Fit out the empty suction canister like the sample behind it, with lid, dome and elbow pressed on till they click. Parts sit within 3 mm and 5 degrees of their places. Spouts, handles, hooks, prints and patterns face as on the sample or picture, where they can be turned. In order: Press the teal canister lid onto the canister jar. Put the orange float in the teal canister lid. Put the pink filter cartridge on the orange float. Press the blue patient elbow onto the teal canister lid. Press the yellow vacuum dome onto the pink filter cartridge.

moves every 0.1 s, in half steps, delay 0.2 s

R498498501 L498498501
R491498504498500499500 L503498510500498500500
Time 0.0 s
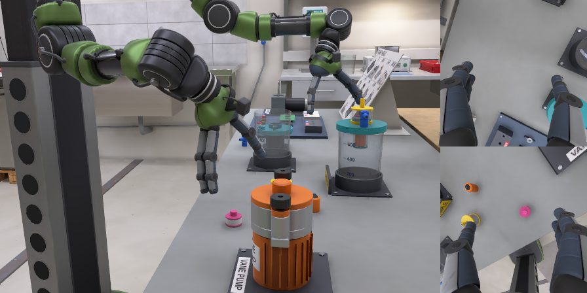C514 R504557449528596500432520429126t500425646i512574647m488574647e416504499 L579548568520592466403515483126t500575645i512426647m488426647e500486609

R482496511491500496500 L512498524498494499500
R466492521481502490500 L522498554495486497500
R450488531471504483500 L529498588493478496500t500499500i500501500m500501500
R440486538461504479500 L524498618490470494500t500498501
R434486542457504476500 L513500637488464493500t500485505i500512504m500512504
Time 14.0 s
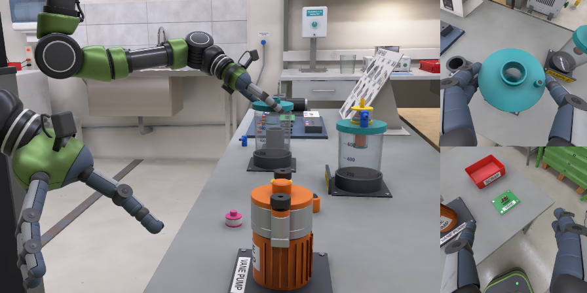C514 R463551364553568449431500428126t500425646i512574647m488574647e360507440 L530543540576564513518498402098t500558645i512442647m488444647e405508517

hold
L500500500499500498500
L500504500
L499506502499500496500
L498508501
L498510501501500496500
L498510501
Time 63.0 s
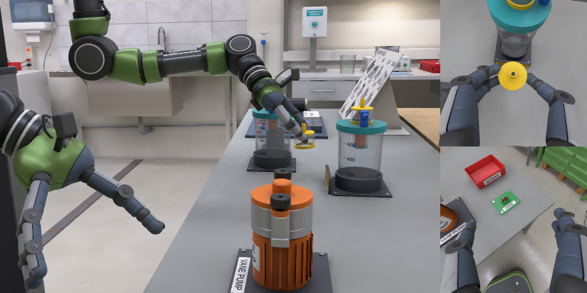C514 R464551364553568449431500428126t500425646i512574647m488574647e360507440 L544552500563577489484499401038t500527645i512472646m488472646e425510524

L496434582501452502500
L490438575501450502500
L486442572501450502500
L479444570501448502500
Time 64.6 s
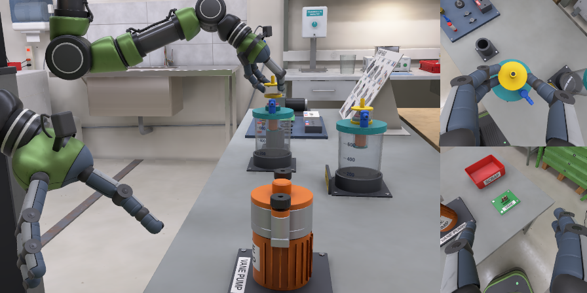C514 R463551364553568449431500428126t500425646i512574647m488574647e360507440 L531531539547580539564500423038t500527645i512472646m488472646e411509523

hold
hold
L498500501
L498502501499500502500
L498506501499500504500
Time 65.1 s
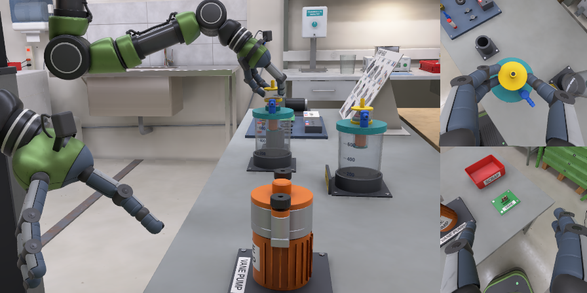C514 R463551364553568449431500428126t500425646i512574647m488574647e360507440 L531533539546580540565500424038t500527645i512472646m488472646e410509523

L498510501
L498512501499500502500
L498512501
L498512501
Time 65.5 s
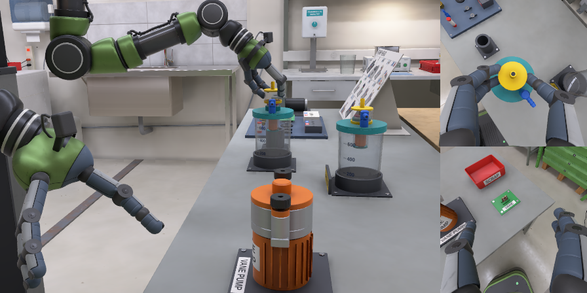C514 R464551364553568449431500428126t500425646i512574647m488574647e360507440 L531535539544581539565501424038t500527645i512472646m488472646e411509523

L498514501
L498514501
L498514501
L498512501
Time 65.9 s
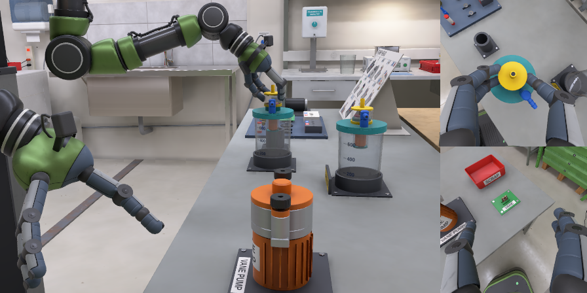C514 R463551364553568449431500428126t500425646i512574647m488574647e360507440 L531537539544581539565501424038t500527645i512472646m488472646e411509523

hold
hold
hold
hold
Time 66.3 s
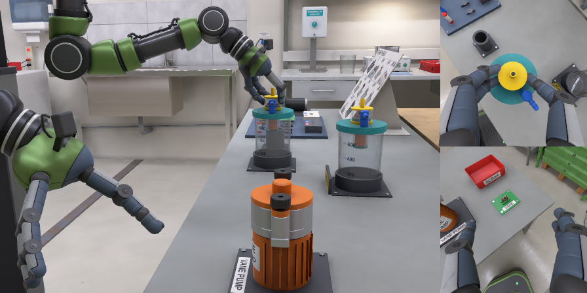C514 R464551364553568449431500428126t500425646i512574647m488574647e360507440 L531539539544581539565501424038t500527645i512472646m488472646e410509523

L498506501t500477492i500521493m500522493
L498512501t500472489i500526491m500526491
L498518501t500471488
L496522501m500526491
L496528501i500526491
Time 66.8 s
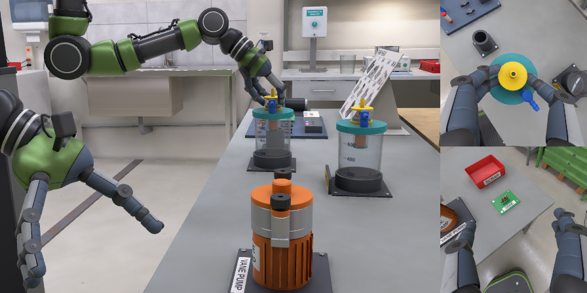C514 R463551364553568449431500428126t500425646i512574647m488574647e360507440 L531539539544581539565501424037t500527644i512472646m488472646e410509523

L496532501
L498532501t500470487i500526492m500525492
hold
hold
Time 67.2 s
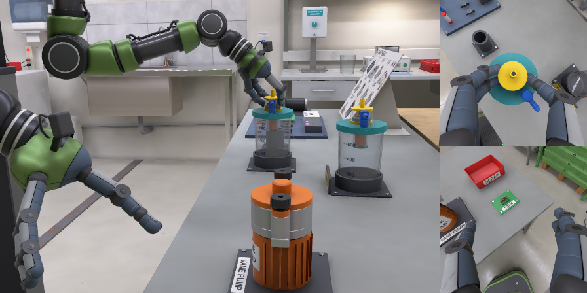C514 R463551364553568449431500428126t500425646i512574647m488574647e360507440 L531540539546580539565500424037t500526644i512472646m488472646e410509523

hold
L497520503
L497512503t500477492i500520495m500519495
L497504503t500492498i500507499m500507499
L499500502t500501500i500499500m500499500
L499496502t500502500i500498500m500498500
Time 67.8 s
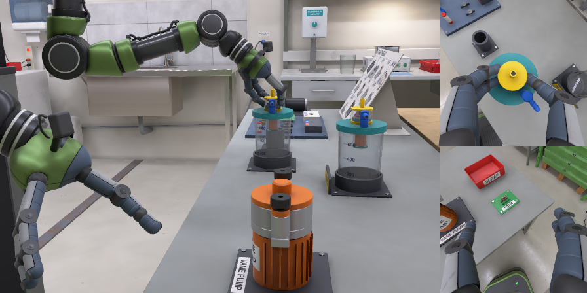C514 R463551364553568449431500428126t500425646i512574647m488574647e360507440 L531540539545580539565501424037t500526644i512472646m488472646e410509523

L498494501t500503500i500497500m500497500
Lt500503500i500496500m500496500
L498494501t500508501i500493500m500492500
Lt500508501m500494500
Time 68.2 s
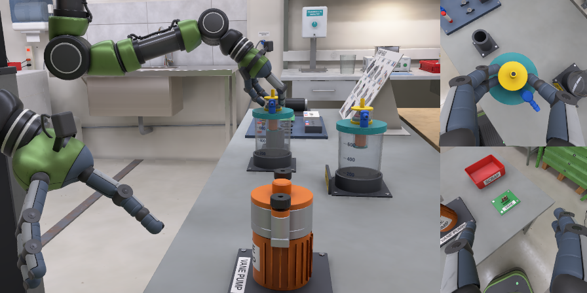C514 R464551364553568449431500428126t500425646i512574647m488574647e360507440 L531540539544581539565501424043t500529644i512470647m488470646e410509523

Lt500506501i500496500
hold
hold
L498488501502502499500
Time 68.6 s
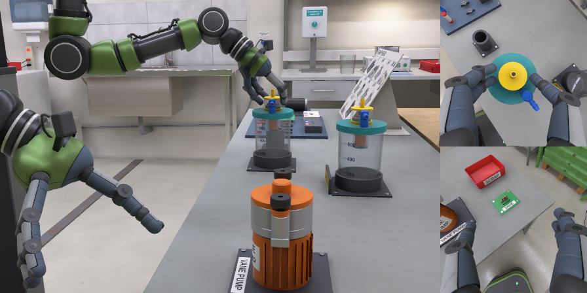C514 R463551364553568449431500428126t500425646i512574647m488574647e360507440 L531539539544581539565501424057t500537645i512464647m488463646e410509523

L496474501501504498500
L492448500504510493500
L485426500505516488500t500504500i500496500m500496500
L477404498511522485500t500513500i500487500m500488500
L468392498512526482500t500521500i500479500m500480500
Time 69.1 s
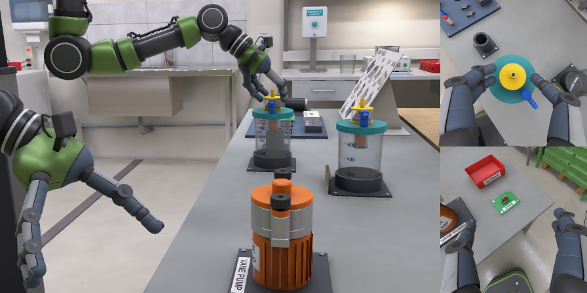C514 R464551364553568449431500428126t500425646i512574647m488574647e360507440 L531535539547580538563501422057t500538645i512463647m488463646e409509523

L464390497511526480500t500523500i500477500m500477500
L464396497510524483500
L468418496509518485500m500491500
L477440498506512490500
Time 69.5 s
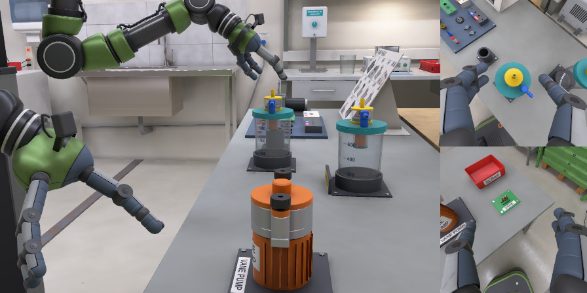C514 R463551364553568449431500428126t500425646i512574647m488574647e360507440 L527519539559573536552500415100t500559646i512442647m488443647e404508521

L485466500
L492482500
hold
hold
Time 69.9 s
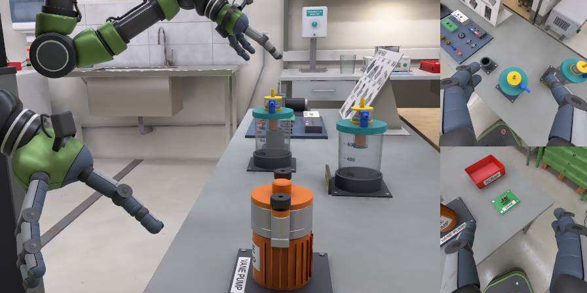C514 R463551364553568449431500428126t500425646i512574647m488574647e360507440 L524509538564569534546500411110t500564645i512437647m488437646e403507520

hold
hold
hold
hold
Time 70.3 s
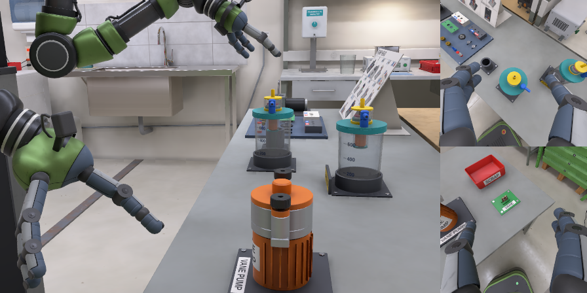C514 R463551364553568449431500428126t500425646i512574647m488574647e360507440 L523509538565568534546500411110t500564645i512437647m488437646e403507520

hold
hold
hold
hold
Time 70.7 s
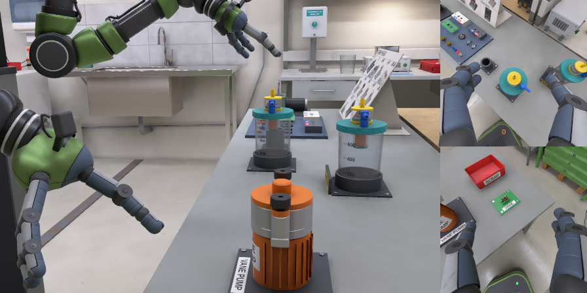C514 R463551364553568449431500428126t500425646i512574647m488574647e360507440 L523509538565568534546500411110t500564645i512437647m488437646e403507520

hold
hold
hold
hold
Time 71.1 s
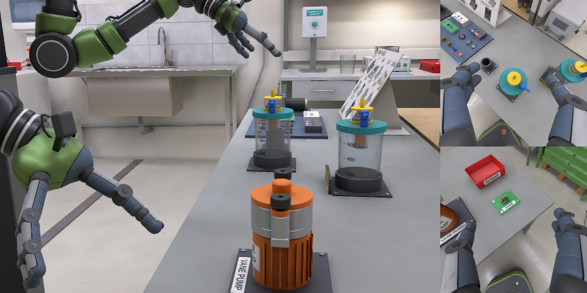C514 R463551364553568449431500428126t500425646i512574647m488574647e360507440 L523509538565568534546500411110t500564645i512437647m488437646e403507520

done
